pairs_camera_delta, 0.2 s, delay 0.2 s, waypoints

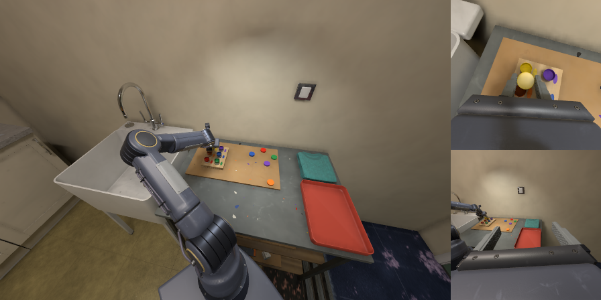R 463 286 105, 1 -60 80, 100 -3 -4, 110. L -88 -24 935, 1 15 99, 100 1 -1, 36. Base. Head 56 43. Camera 1506, 0 -73 -68

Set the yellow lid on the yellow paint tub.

R: position x=+0 y=+0 z=+0 | L: position x=+0 y=-9 z=+30 rotation rx=-0.5 ry=-0.1 rz=+0.3 grip=-35 | base forward=+0 left=+0 turn_left=+0.0 | head pan=-0.6 tilt=-0.1
